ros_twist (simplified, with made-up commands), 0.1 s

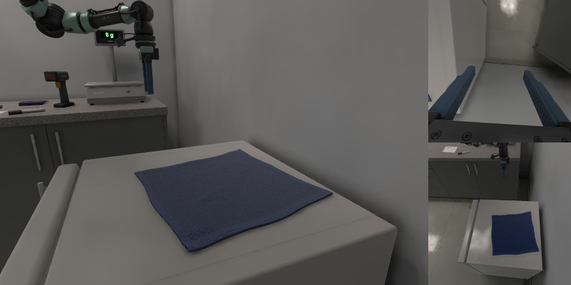R 474 69 1029, 0 0 -100, 0 100 0, 80. Camera 364 -844 1105, 34 89 -29, 93 -36 -1

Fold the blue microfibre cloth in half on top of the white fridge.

twist: {linear: {x: 0.001, y: 0.001, z: 0.000}, angular: {x: 0.00, y: 0.00, z: 0.00}}
gripper: {position: 0.080}
